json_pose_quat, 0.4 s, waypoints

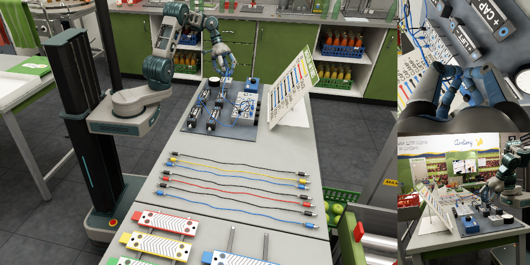R 486 327 978, 37 -45 -81, 17 89 -42, 11, tips 0 -19 157, 13 0 154, 0 11 153, -19 0 156. Base. Camera 572 -1043 1584, -14 80 -59, 99 17 -1
{"arm": {"position": [0.486, 0.327, 0.978], "rotation": [0.206, 0.039, 0.951, -0.227], "gripper": 0.011, "thumb": [0.000, -0.019, 0.157], "index": [0.013, 0.000, 0.154], "middle": [0.000, 0.011, 0.153], "ring": [-0.019, 0.000, 0.156]}, "base": [0.000, 0.000, 0.000]}

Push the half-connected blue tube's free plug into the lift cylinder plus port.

{"arm": {"position": [0.467, 0.310, 0.942], "rotation": [0.205, 0.039, 0.951, -0.227], "gripper": 0.000, "thumb": [0.000, -0.010, 0.152], "index": [0.004, 0.000, 0.150], "middle": [0.000, 0.004, 0.149], "ring": [-0.006, 0.000, 0.150]}}
